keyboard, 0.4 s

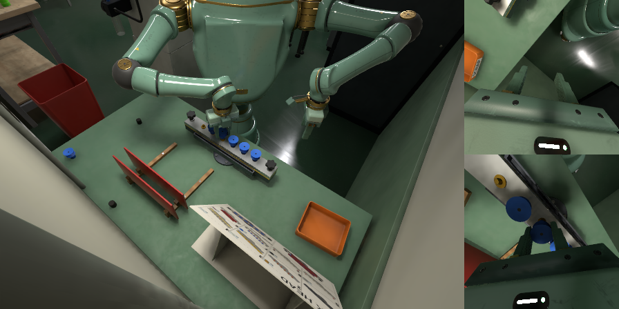R -23 688 597, 0 100 0, 93 0 37, 36. L 280 625 566, 0 100 0, 13 0 99, 56. Base. Camera 1657, 2 81 58, 100 -2 0

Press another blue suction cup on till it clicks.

R> f9 x10
